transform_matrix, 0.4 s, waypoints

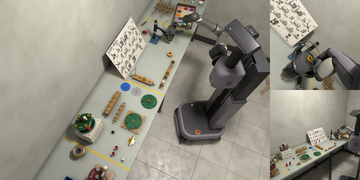R 317 -526 206, 21 -12 -97, 84 -49 24, 0, tips 17 37 67, 13 50 107, 5 37 63, -9 34 56. Base. Camera 723 808 1515, -3 -50 -87, -100 6 0
matrix: 0.504 0.838 0.208 0.317 0.864 -0.489 -0.122 -0.526 -0.001 0.241 -0.970 0.206; gripper: 0.000; thumb: 0.017 0.037 0.067; index: 0.013 0.050 0.107; middle: 0.005 0.037 0.063; ring: -0.009 0.034 0.056
base: 0.000 0.000 0.000

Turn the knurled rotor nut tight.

matrix: 0.485 0.850 0.208 0.347 0.875 -0.470 -0.116 -0.529 -0.001 0.238 -0.971 0.207; thumb: 0.017 0.037 0.068; index: 0.015 0.038 0.104; middle: 0.005 0.037 0.064
base: 0.000 0.000 0.004
